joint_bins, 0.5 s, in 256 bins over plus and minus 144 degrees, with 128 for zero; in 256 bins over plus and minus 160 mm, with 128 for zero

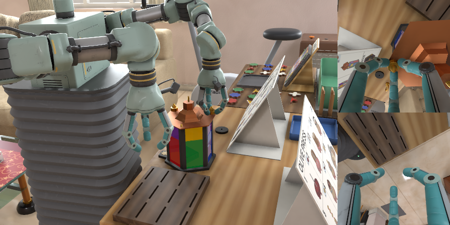R joints 125 67 -120 113 -111 106 -104, 416 -381 1020, 0 0 -100, 39 -92 0, 44, tips 0 -30 147, 26 15 147, -26 15 147. L joints 104 9 -112 85 -99 86 -83, 516 2 945, 0 0 -100, -63 -77 0, 20, tips 0 18 146, 16 -9 145, -16 -8 145. Torso joints 358. Base. Camera 664 -1075 1412, -25 88 -40, 97 24 -6

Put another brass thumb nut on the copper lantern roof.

128 128 128 128 128 128 128 80 128 128 128 128 128 128 128 128 128 129 128 126 128 130 126 79 9 128 132 130 133 125 131 123 125 131 128 128 128 128
